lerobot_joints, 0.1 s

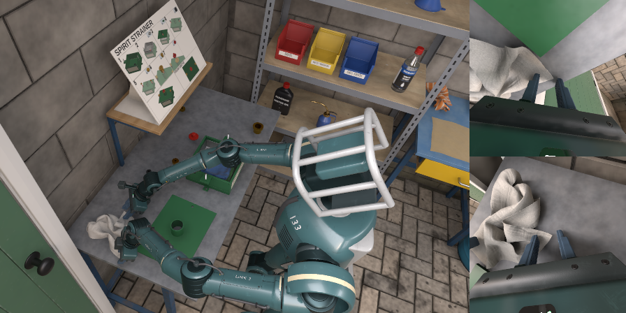R joints 74 9 -100 35 -93 34 5, 714 -94 17, 53 24 -81, 41 -91 0, 36. L joints 79 1 -112 39 77 -57 69, 665 82 16, 39 13 -91, -33 94 -1, 32. Torso joints 405. Base. Camera 278 545 1228, 4 -64 -76, -98 -16 9
{"right_j1.pos": 73.5, "right_j2.pos": 8.6, "right_j3.pos": -99.8, "right_j4.pos": 34.8, "right_j5.pos": -92.7, "right_j6.pos": 34.4, "right_j7.pos": 5.4, "right_grip.pos": 33, "left_j1.pos": 79.1, "left_j2.pos": 0.5, "left_j3.pos": -111.7, "left_j4.pos": 38.6, "left_j5.pos": 76.5, "left_j6.pos": -56.5, "left_j7.pos": 68.7, "left_grip.pos": 29, "t1.pos": 405.2, "forward.pos": 0.0, "left.pos": 0.0, "turn_left.pos": 0.0}

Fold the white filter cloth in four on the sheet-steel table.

{"right_j1.pos": 73.1, "right_j2.pos": 8.1, "right_j3.pos": -99.5, "right_j4.pos": 33.7, "right_j5.pos": -92.3, "right_j6.pos": 34.3, "right_j7.pos": 4.5, "right_grip.pos": 33, "left_j1.pos": 78.7, "left_j2.pos": 0.1, "left_j3.pos": -111.5, "left_j4.pos": 37.6, "left_j5.pos": 76.9, "left_j6.pos": -56.4, "left_j7.pos": 67.9, "left_grip.pos": 29, "t1.pos": 404.7, "forward.pos": -0.1, "left.pos": -0.1, "turn_left.pos": 0.0}
